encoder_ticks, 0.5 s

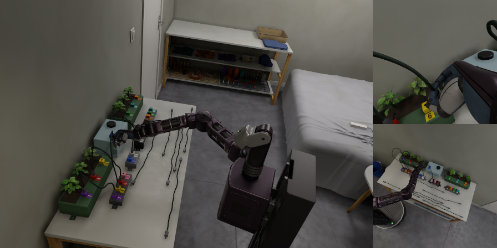R joints 95 39 -111 74 57 -11 117, 709 -117 178, 36 79 -50, 91 -41 -1, 0, tips 15 28 90, 16 42 91, 5 38 53, -9 35 48, -18 35 43. Torso joints 578. Base. Camera 77 785 1075, 24 -79 -57, -92 -37 12
3134,2487,787,2887,2691,1918,3376,0,15,28,90,16,42,91,5,38,53,-9,35,48,-18,35,43,578,0,0,2048

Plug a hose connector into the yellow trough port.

3142,2350,646,2708,2855,2026,3327,0,17,45,80,20,26,79,5,38,53,-9,35,47,-18,35,43,578,0,0,2048
